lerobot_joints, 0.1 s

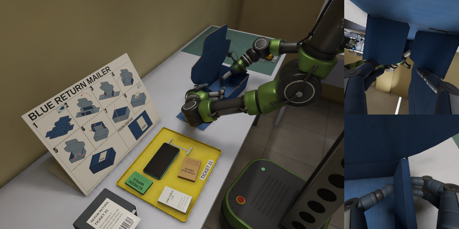R joints -10 -9 84 50 -48 55, 502 -97 18, 61 1 -79, 7 -100 4, 26, tips 0 -21 128, 12 22 130, -12 22 130. L joints 20 -1 61 90 -69 153, 433 108 86, -3 -99 -12, 99 -1 -12, 69, tips 0 41 145, 12 -45 147, -12 -45 147. Torso joints 707. Base. Camera 14 850 667, 50 -56 -66, -74 -67 1
{"right_j1.pos": -9.5, "right_j2.pos": -9.0, "right_j3.pos": 83.6, "right_j4.pos": 50.4, "right_j5.pos": -48.0, "right_j6.pos": 54.9, "right_grip.pos": 21, "right_thumb_x.pos": 0.0, "right_thumb_y.pos": -21.3, "right_thumb_z.pos": 127.6, "right_index_x.pos": 11.5, "right_index_y.pos": 22.2, "right_index_z.pos": 129.8, "right_middle_x.pos": -11.5, "right_middle_y.pos": 22.1, "right_middle_z.pos": 129.8, "left_j1.pos": 20.4, "left_j2.pos": -0.6, "left_j3.pos": 60.7, "left_j4.pos": 90.0, "left_j5.pos": -69.2, "left_j6.pos": 152.8, "left_grip.pos": 54, "left_thumb_x.pos": 0.0, "left_thumb_y.pos": 41.0, "left_thumb_z.pos": 145.2, "left_index_x.pos": 11.5, "left_index_y.pos": -44.5, "left_index_z.pos": 146.7, "left_middle_x.pos": -11.5, "left_middle_y.pos": -44.8, "left_middle_z.pos": 146.6, "t1.pos": 707.1, "forward.pos": 0.0, "left.pos": 0.0, "turn_left.pos": 0.0}

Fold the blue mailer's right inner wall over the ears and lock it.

{"right_j1.pos": -8.4, "right_j2.pos": -9.0, "right_j3.pos": 80.3, "right_j4.pos": 56.9, "right_j5.pos": -46.0, "right_j6.pos": 46.7, "right_grip.pos": 24, "right_thumb_x.pos": 0.0, "right_thumb_y.pos": -24.3, "right_thumb_z.pos": 129.5, "right_index_x.pos": 11.5, "right_index_y.pos": 23.5, "right_index_z.pos": 130.3, "right_middle_x.pos": -11.5, "right_middle_y.pos": 23.7, "right_middle_z.pos": 130.4, "left_j1.pos": 20.2, "left_j2.pos": -0.2, "left_j3.pos": 59.1, "left_j4.pos": 90.0, "left_j5.pos": -68.7, "left_j6.pos": 152.0, "left_grip.pos": 58, "left_thumb_x.pos": 0.0, "left_thumb_y.pos": 46.2, "left_thumb_z.pos": 145.9, "left_index_x.pos": 11.5, "left_index_y.pos": -45.6, "left_index_z.pos": 146.8, "left_middle_x.pos": -11.5, "left_middle_y.pos": -44.4, "left_middle_z.pos": 146.6, "t1.pos": 705.1, "forward.pos": 0.1, "left.pos": 0.1, "turn_left.pos": 0.0}
